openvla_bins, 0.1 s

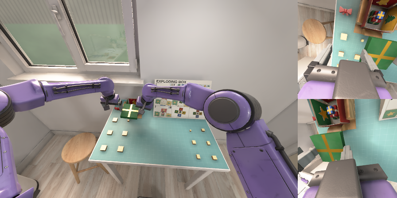R -60 85 662, -34 60 73, 94 28 22, 0. L -233 64 660, -6 65 76, 100 9 0, 92. Base. Camera 626, 0 -77 -64

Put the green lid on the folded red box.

128 128 128 128 128 128 0 128 128 128 128 128 128 254 140 128 128
